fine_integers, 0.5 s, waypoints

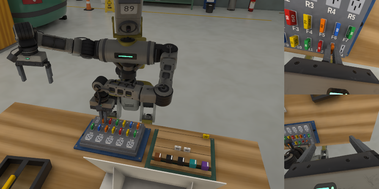R 399 -329 315, 0 0 -100, 0 -100 0, 110. L 319 -80 56, 0 0 -100, -11 -99 0, 8. Base. Camera 1177 208 790, -83 -9 -55, -12 99 1
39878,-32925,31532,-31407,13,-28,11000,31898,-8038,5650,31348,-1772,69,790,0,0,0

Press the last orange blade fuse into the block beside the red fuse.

39976,-32973,31501,-31401,14,-10,11000,31904,-8036,5649,31355,-1767,33,2495,0,-1,3
